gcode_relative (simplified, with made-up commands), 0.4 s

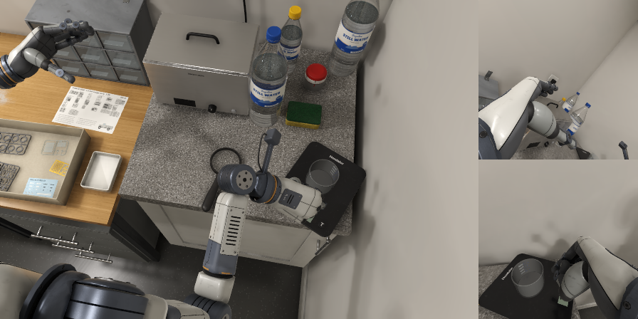R 387 -455 103, 46 -38 -80, -45 -88 16, 0, tips 21 44 80, 18 46 124, 6 44 74, -10 40 66, -22 39 60. L 532 88 295, -2 -100 -5, -95 3 -30, 96, tips 15 12 123, 21 -106 124, 4 -106 125, -13 -107 122, -28 -104 102. Camera 79 -334 846, 43 7 -90, 17 -99 0

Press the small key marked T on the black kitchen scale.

T1 G91 G1 X-21.7 Y-10.6 Z-10.6 A-0.6 B13.2 C8.7 S0.0
